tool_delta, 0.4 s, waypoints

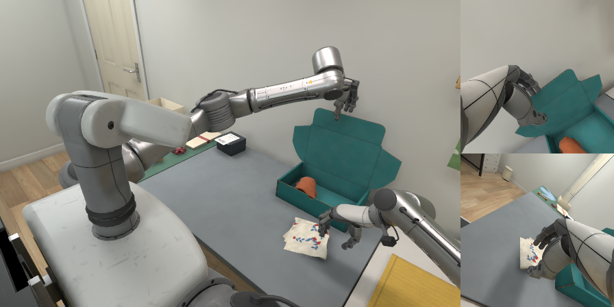R 310 606 540, -10 99 10, -72 -14 68, 49, tips 13 18 134, 25 84 135, 7 83 135, -12 84 131. L 394 339 855, 15 98 14, -72 21 -66, 52, tips 13 -17 134, 25 -84 135, 7 -85 135, -12 -85 131. Base. Camera 724, 0 51 86, 100 -1 0

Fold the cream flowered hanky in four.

R499500501500500500501t500499500i500501500r500500500 L499500501500500500501t500500500i500500500m500500500r500500500 B417485503
